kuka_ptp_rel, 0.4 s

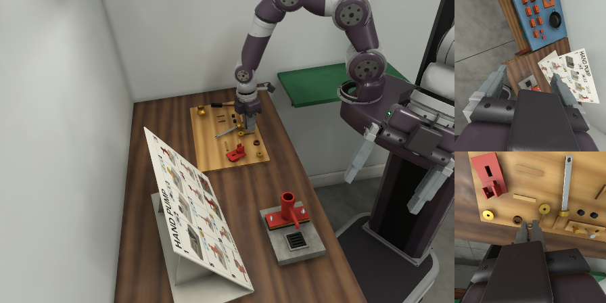R joints 52 22 38 97 -1 24 -43, 274 -463 70, -2 1 -100, -13 -99 -1, 11. L joints -6 11 -5 103 0 41 36, 518 140 402, 51 -5 -86, 42 -86 29, 94. Torso joints 693. Base. Camera 909 292 815, -43 -62 -66, -77 63 -8

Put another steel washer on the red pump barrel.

R: PTP_REL {A1 -16.15, A2 -2.14, A3 -0.30, A4 2.15, A5 0.15, A6 1.69, A7 -11.09}
R: GRIP(0.0)
